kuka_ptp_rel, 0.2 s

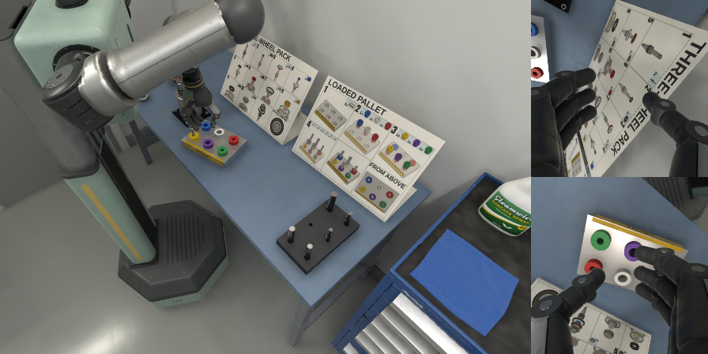R joints 112 2 -107 135 -67 3 63, 291 0 968, 6 -2 -100, -92 39 -7, 30, tips 0 -25 145, 23 25 146, 0 23 146, -23 25 146. L joints 143 48 -133 113 -78 30 16, 475 311 1125, -1 -1 -100, 63 77 -1, 50, tips 0 34 145, 23 -33 146, 0 -33 146, -23 -33 147. Torso joints 764. Base. Camera 328 -810 1667, 13 61 -78, 98 -20 0

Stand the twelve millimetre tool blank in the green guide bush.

R: PTP_REL {A1 0.47, A2 9.50, A3 -2.26, A4 1.70, A5 -0.12, A6 -0.04, A7 -2.56}
R: GRIP(29.7)
L: PTP_REL {A1 0.04, A2 0.08, A3 -0.02, A4 0.06, A5 -0.01, A6 -0.03, A7 -0.02}
L: GRIP(49.4)
